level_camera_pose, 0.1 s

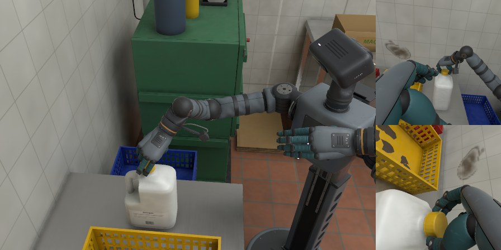R -128 809 753, -36 91 19, -48 -1 -88, 39, tips 13 19 124, 24 73 125, 6 74 125, -10 40 59, -21 40 53. L 282 601 656, -35 66 66, 94 26 24, 96, tips 15 12 123, 21 -106 124, 4 -106 125, -13 -107 122, -28 -104 102. Camera 1073, 0 65 76, 100 1 0
R468702438464591519452499412039t500500500i500500500m500500500r500500500l500500500 L571650414465566566594526524096t500500500i500500500m500500500r500500500l500500500

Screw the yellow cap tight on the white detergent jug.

R468704438469591527434500425024t506530491i499486497m500483495r500501497l500501499 L570650414
